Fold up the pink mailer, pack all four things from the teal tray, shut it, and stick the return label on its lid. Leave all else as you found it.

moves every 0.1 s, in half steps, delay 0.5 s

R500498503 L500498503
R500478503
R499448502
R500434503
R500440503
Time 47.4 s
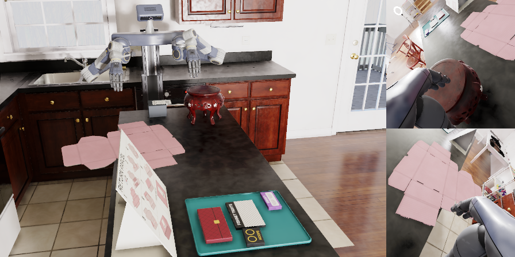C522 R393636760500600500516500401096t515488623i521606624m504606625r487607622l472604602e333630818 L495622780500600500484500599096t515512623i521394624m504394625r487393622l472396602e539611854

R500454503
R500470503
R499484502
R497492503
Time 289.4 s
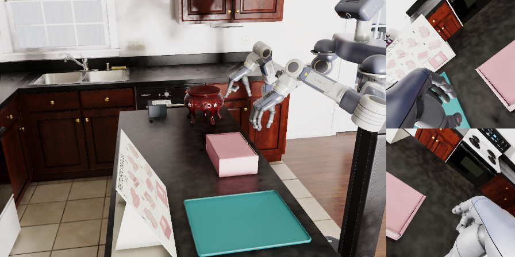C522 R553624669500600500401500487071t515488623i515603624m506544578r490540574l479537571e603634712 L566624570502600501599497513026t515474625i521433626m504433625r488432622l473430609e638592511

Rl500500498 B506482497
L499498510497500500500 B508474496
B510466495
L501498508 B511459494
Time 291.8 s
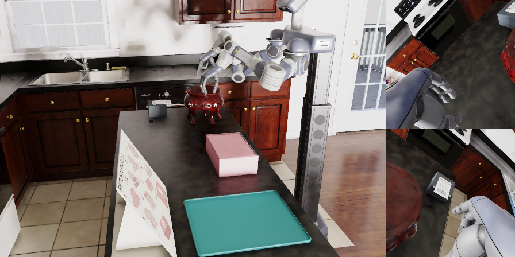C522 R518624795500600500400500499071t516488623i515603625m506543574r490540566l479539560e572634831 L519624695502600500600498501026t515474625i521433626m504433625r488432622l473430609e583592628

hold
hold
hold
hold
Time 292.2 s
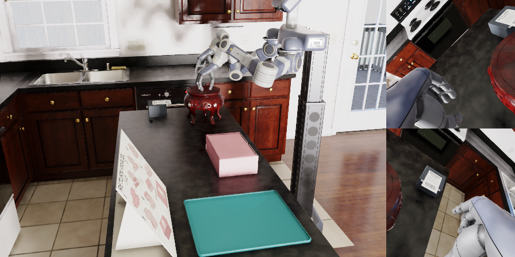C522 R516624805500600500400500500071t516488623i515603625m506543574r490540566l479539560e571634840 L516624705502600500600498500026t515474625i521433626m504433625r488432622l473430609e580592637

hold
hold
hold
hold
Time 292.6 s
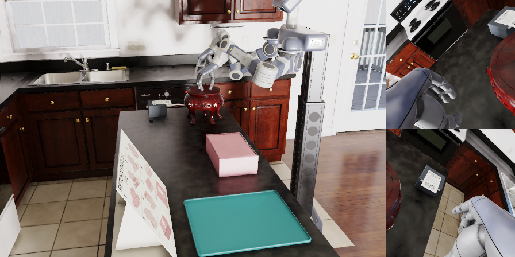C522 R516623804500600500400500500071t516488623i515603625m506543574r490540566l479539560e571634841 L516624704502600500600498500026t515474625i521433626m504433625r488432622l473430609e580592638

hold
R486512498498492509500t500505501i500495501
R469524497496484517500t500512501i500488501
R466528497495482519500t500513501i500489500
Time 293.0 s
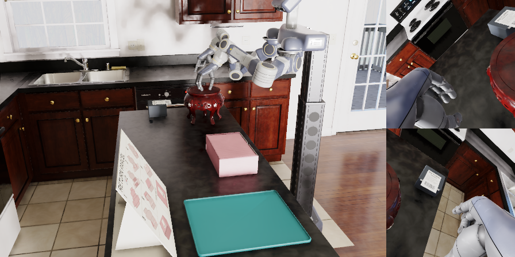C522 R516624805500600500400500500071t516488623i515603625m506543574r490540566l479539560e571634841 L516624705502600500600498500026t515474625i521433626m504433625r488432622l473430609e579592638

R469526497495484519500t500513500i500493499
R468526494495484519500t500512500i500492499
R467526496495482519500t499513500i500489500
R467526496495482519500t500513500i500488500
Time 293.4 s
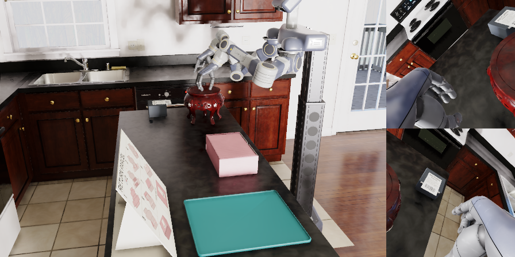C522 R513626804496600499400496496065t516491624i515599626m506543574r490540566l479539560e572636841 L516624705502600500600498500026t515474625i521433626m504433625r488432622l473430609e579592638

R467528496493484520500t500511500i500488500
R467528496493484520500t500509500i500488500
R465528495495482519500t500508500i500495500
R464526496496482520500t500502500i500495500
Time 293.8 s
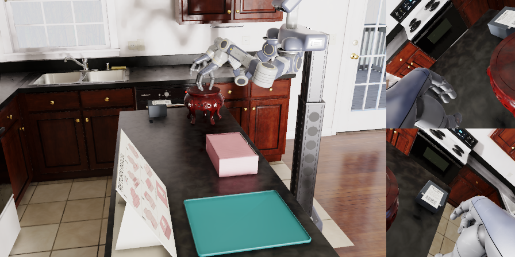C522 R504632803481598493404480482039t515510624i515584625m506543574r490540566l479539560e582646840 L516624705502600500600498500026t515474625i521433626m504433625r488432622l473430609e579592638

R466526497495484519500t500503500
R469526497495484519500i500496499
R471524497496486517500t501512497i501488497m500500498r500500498l500501498
R478518498497488513500t500503499i500497499m500501500r500500499l500500499
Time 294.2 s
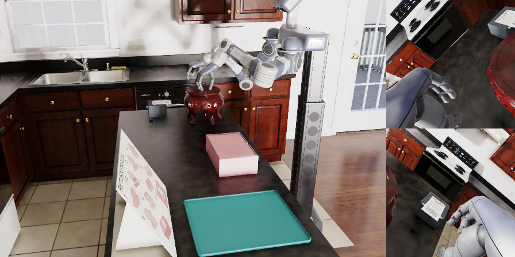C522 R495639802469594486411466470020t515522624i515570626m506543574r490540566l479539560e588652837 L516624705502600500600498500026t515474625i521433626m504433625r488432622l473430609e579592638

R483514499497490510500t501508498i501492498m500500498r500500498l500500498
R487510500498494509500t499496502i499506502m500500501r500500501l500500501
R493506499498496506500
Rt499495501
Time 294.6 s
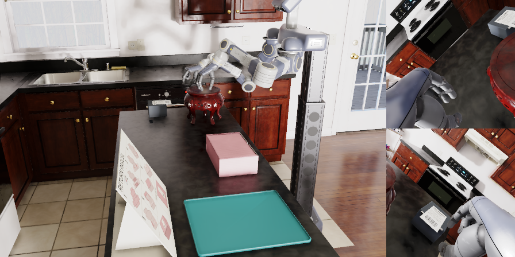C522 R487644801458588478421453461012t515527624i516565624m506543574r490540566l479539560e592654835 L516624705502600500600498500026t515474625i521433626m504433625r488432622l473430609e579592638

Rm500500501
hold
hold
R491526492493498515500
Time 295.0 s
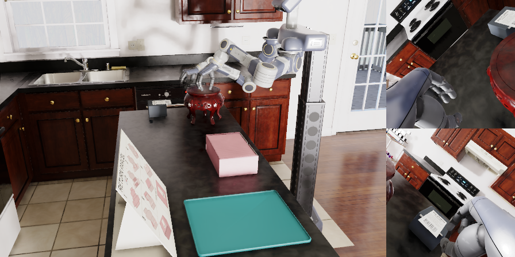C522 R483647800454585474426447458011t515528624i516565625m506543573r490540566l478539559e592655834 L516624705502600500600498500026t515474625i521433626m504433625r488432622l473430609e579592638

R482554485484498528500
R479566485480500533500
R479562488480500533500t500501500i500499499
R473558488482502532500
R466552482483502530500t500502500i500499500
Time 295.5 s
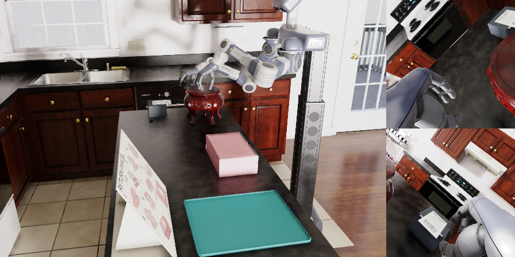C522 R483647800453584473428445458014t515526624i515567626m506543574r490540566l478539560e594656833 L516624705502600500600498500026t515474625i521433626m504433625r488432622l473430609e579592638

R461536478487502525500t500503500i500497500m500500499l501500499
R458518475492502519500t500501500i499500500m500501500l501500500
R460504477497500510500t500502500i500498500m500501500
R467500480t501506499i501494499m500500499r500500499l500500499
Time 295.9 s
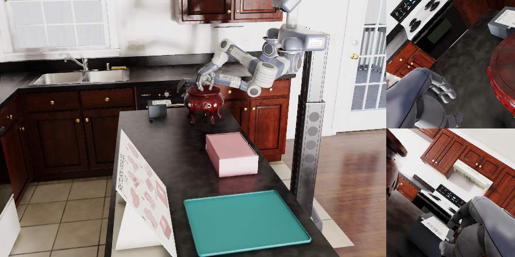C522 R477661796435566461443424467013t515527624i515566625m506543574r490540566l478539560e599661824 L516624705502600500600498500026t515474625i521433626m504433625r488432622l473430609e579592638

R477496486t500501500i500499500m500499500r500501500l500499500
R488496493t500505499i500495499m500499499r500500499l500500499
Rt499499500i499500500m500500501r500500501l500500501
R501498498t500504499i500495499m500500499r500500499l500501499
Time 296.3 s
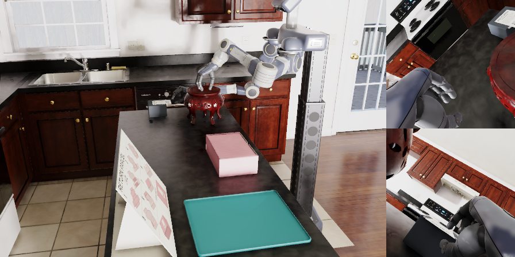C522 R467668791425551457456414475011t515529624i515565625m506544574r490540566l479539559e591659819 L516624705502600500600498500026t515474625i521433626m504433625r488432622l473430609e579592638

Rt500500501i500500501m500500501r500500501l500500501
Rt500502501i500499501
Rt500502501i500498501
Rt500504500i501496500
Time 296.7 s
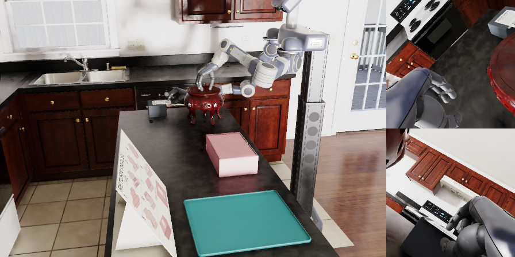C522 R462668788425550457456414475004t515533624i516561625m506543573r490540565l479539559e587657818 L516624705502600500600498500026t515474625i521433626m504433625r488432622l473430609e579592638

Rt500505500i501495500
Rt500504500i501495500
Rt499504500i500495500
Rt500502499i500497499
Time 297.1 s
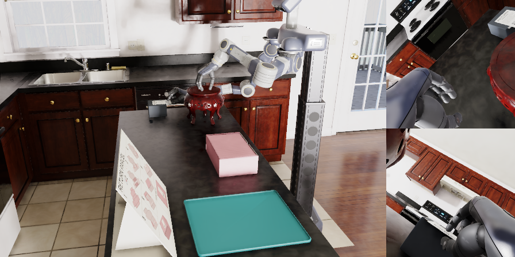C522 R462668788425550457456414475001t515535624i516559626m506543574r490540566l478539560e587657818 L516624705502600500600498500026t515474625i521433626m504433625r488432622l473430609e579592638

Rt501507497i501492496m500500498r500500498l501500498
R502500501t501513495i502488494m500500497r500500497
Rt501514495i502487494m500500497r500500497l501500497
R506490505i503486494m500500497r500500497
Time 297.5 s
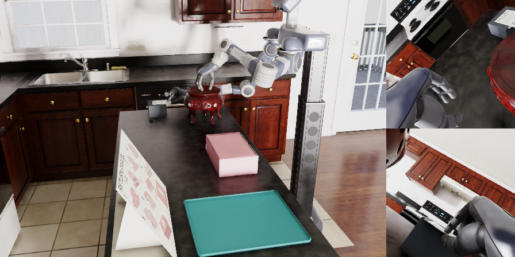C522 R462668788425550457456414475000t515538625i516555626m506543574r490540566l478539560e587657818 L516624705502600500600498500026t515474625i521433626m504433625r488432622l473430609e579592638

R511476509t501511496i503485494m500500497r500500497l501500497
R517464514m500500497r500500497e513502519
R522456518m500500497r500500497l500500498e516502524
R522448518m500500497r500500497l500500498e514502524
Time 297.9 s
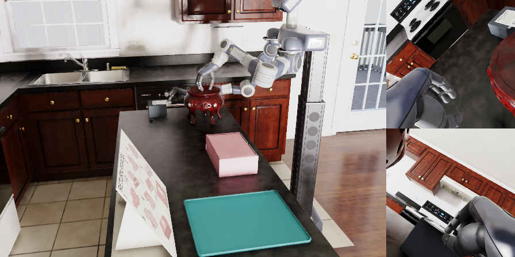C522 R462667788425550457457413475000t515541623i516554625m506543572r490540564l479539558e586657818 L516624705502600500600498500026t515474625i521433626m504433625r488432622l473430609e579592638

R520440519
R520430519501500498500m500500497r500501498l500501498
R520416519503500497500
R520404519501500496500
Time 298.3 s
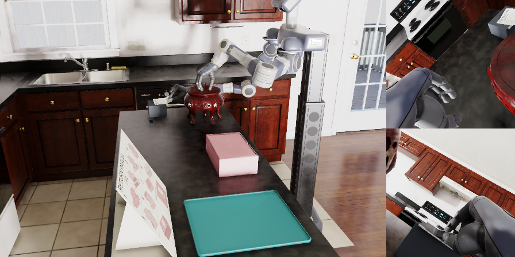C522 R465661790425550457456414475000t515542623i518552625m506543568r490540560l479539555e590658821 L516624705502600500600498500026t515474625i521433626m504433625r488432622l473430609e580592638

R523396519502500494500m500501499r499501499l500501499e490472559
R526394519502500494500e486464564
R526396519504502493500e482462556
R530410514503506490500t502509497m500501499r500501499l500501499
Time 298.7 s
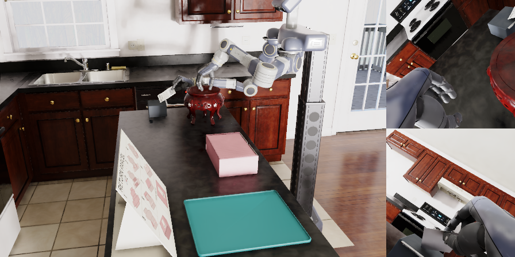C522 R469646794426552458455414474000t515542623i518552625m506543564r490541558l479540552e592658828 L516624705502600500600498500026t515474625i521433626m504433625r488432622l473430609e579592638

R538426511503512487500
R548442508506518484500
R555454506505526481500
R553460508505528481500
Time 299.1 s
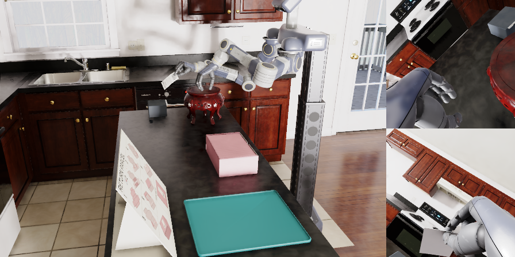C522 R473626798427555459452417472000t515542623i518552625m506544563r490541557l478541552e591653838 L516624705502600500600498500026t515474625i521433626m504433625r488432622l473430609e579592638

R549466507507526482500
R538474508506520487500
R525484505502514491500
R513492503
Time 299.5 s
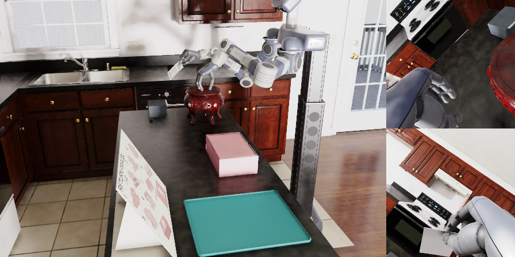C522 R482611801430565470441424475000t516542623i518552625m506545563r490542556l478542551e589648844 L516624705502600500600498500026t515474625i521433626m504433625r488432622l473430609e579592638

R506496502501502498500
R503498500
Rt503510496r500501500
R503500500
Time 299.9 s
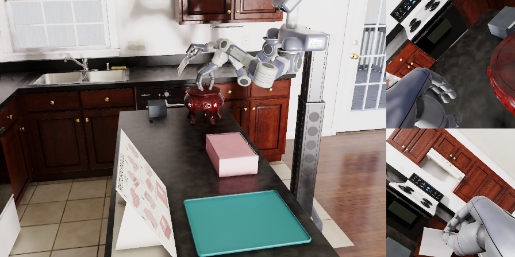C522 R492605803434574485428432484000t516542623i518552625m506545563r490542556l478542551e584645844 L516624705502600500600498500026t515474625i521433626m504433625r488432622l473430609e579592638

B499504501
B496511502
B493519504
B490527506
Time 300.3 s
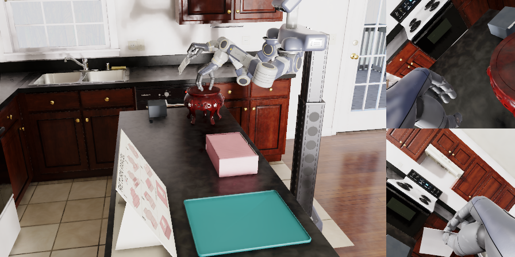C522 R492604803434574486427433485000t516542623i518552625m506545563r490542556l478542551e584645844 L516624705502600500600498500026t515474625i521433626m504433625r488432622l473430609e579592638

B487535508
B485542510
B483548511
B481553512
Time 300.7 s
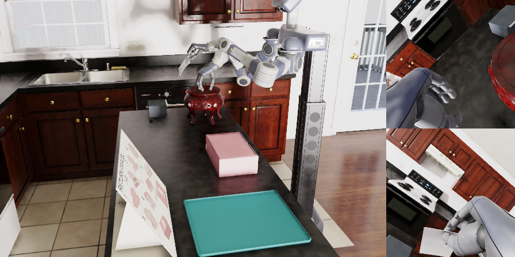C522 R493605801435574486427433485000t516542623i518552625m506545563r490543556l478542551e584645842 L517624703502600499600498501026t515474625i521433626m504433625r488432622l473430609e580592636

B479557513
B478560514
B477562514
B477563514
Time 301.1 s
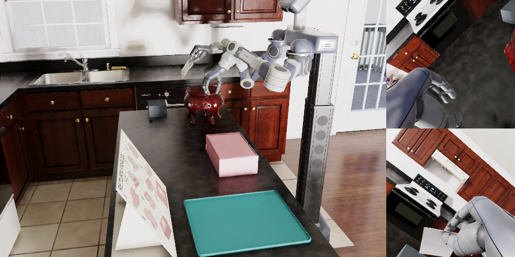C522 R498604779435574484428433482000t516542623i518552625m506545563r490543556l478542551e588645826 L525624682502600500600498503026t515474625i521433626m504433625r488432622l473430609e589592619

B477564514
B477563514
B477561514
B478558514
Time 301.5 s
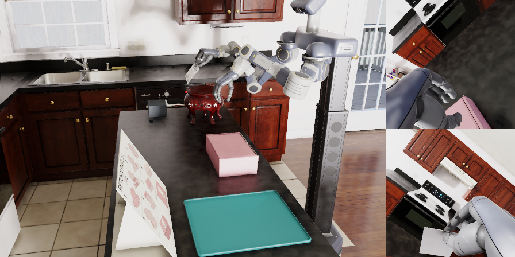C522 R508604743436574481429433479000t516542623i518552625m506545563r490543556l478542551e596645791 L539624647502600500600498508026t515474625i521433626m504433625r488432622l473430609e608592585

B480554513
Rt504510497 B482549511
B485543509
B487536508
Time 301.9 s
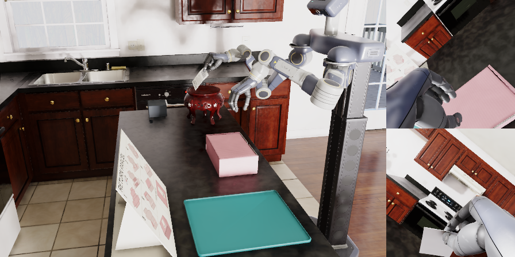C522 R519604709437574479430433476000t516542623i518552625m506545563r490543556l478542551e605645761 L555624614502600500599498512026t515474625i521433626m504433625r488432622l473430609e626592556

B489529507
B492522505
B495514503
B498506501
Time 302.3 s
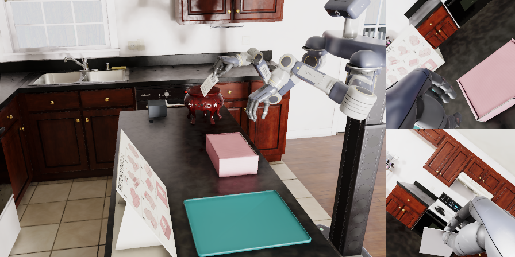C522 R529604682437574476431433473000t516542623i518552625m506545563r490543556l478542551e613645737 L568624589502600501599498516026t515474625i521433626m504433625r488432622l473430609e641592533

hold
hold
R508520465496496505500 L478516511500520500500
R520538423494492511500 L457534514500538503500
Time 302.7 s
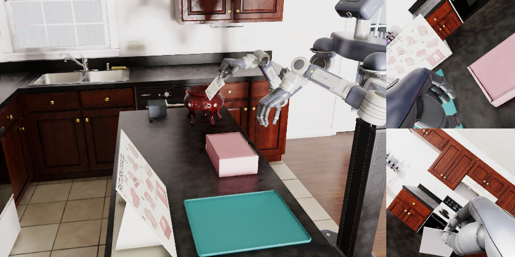C522 R534604671438574475431433472000t516542624i518552625m506545563r490543556l478542551e617645728 L574624578502600501598498517026t515474625i521433626m504433625r488432622l473430609e647592524

R523546404495490512500 L447542513500544503500
R521546406495492512500 L446544515500546503500
R519546412493492512500 L445542519502546504500e475532518
R518546416493490512500 L445540522502546504500e473530519
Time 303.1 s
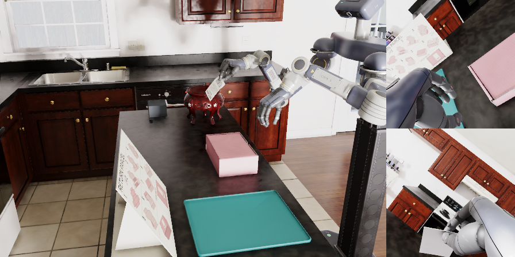C522 R533605670437574475431433473000t516542624i518552625m506545563r490543556l478542551e617645726 L573625578502600500599498515026t515474625i521433626m504433625r488432622l473430609e648592523

R518546416494490511500 L445540522500546503500e465530526
R519546414495492512500 L446542521500544503500e462528530
R517548418494492511500 L449538517500542503500
R516548425494492511500 L456534515500538503500
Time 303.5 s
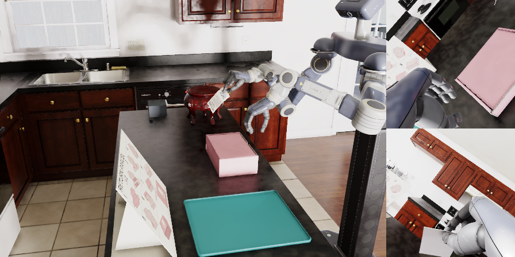C522 R538616647433566466441425471000t516542624i518552625m506545563r490543556l478542551e627656713 L560635582501600500597499477026t515474625i521433626m504433625r488432622l473430609e643602526

R513546443495494509500 L469524513500528503500
R511544465498496506500 L481514510500518503500
R507534485497498503500 L492506506500508503500
R504522498
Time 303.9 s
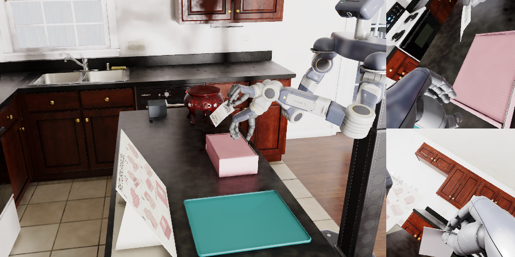C522 R541627627430559459449419471000t516542624i518552625m506545563r490543556l478542551e634661705 L547645586500600501584500446026t515474625i521433626m504433625r488432622l473430609e635608533

R502510501500500500500
hold
hold
hold
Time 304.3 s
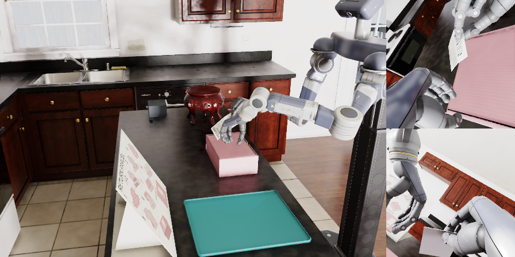C522 R543636618429554455454416471000t516542624i518552625m506545563r490543556l478542551e641664700 L542649588499600501575502434026t515474625i521433626m504433625r488432622l473430609e630610537

hold
hold
R503498503 L503496500
R503496503
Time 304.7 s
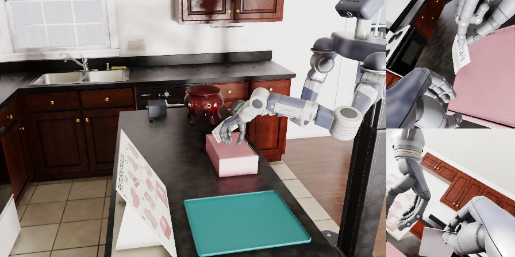C522 R543638618429554455454416471000t516542624i518552625m506545563r490543556l478542551e641664700 L542649588499600501575502434026t515474625i521433626m504433625r488432622l473430609e630610537

hold
L503498503
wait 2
R502514501t505510496
R503528500
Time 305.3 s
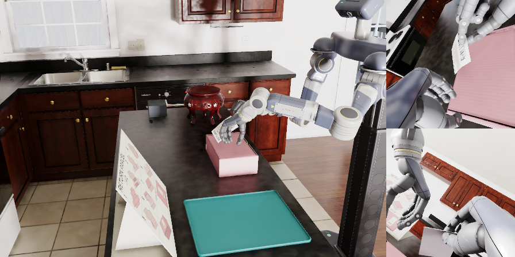C522 R543637618429555455454416471000t516542624i518552625m506545563r490543556l478542551e641664700 L542648588498600501575502434026t515474625i521433626m504433625r488432622l473430609e630610537

R503532500
R503532503
R509530508
R519528511 L501500508
R524528515 L490508544
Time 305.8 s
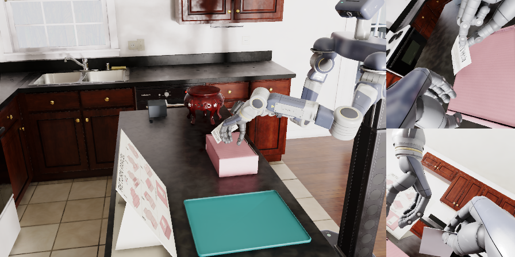C522 R543640618429555455454416471000t517542623i518552625m506545563r490543556l478542551e643664699 L542648588499600501575502434026t515474625i521433626m504433625r488432622l473430609e630610537

R524526515 L478518583e455496541
R520526517 L473522598e449496551
R518528515 L476524592e455504554
R515528510 L486530577e467508546
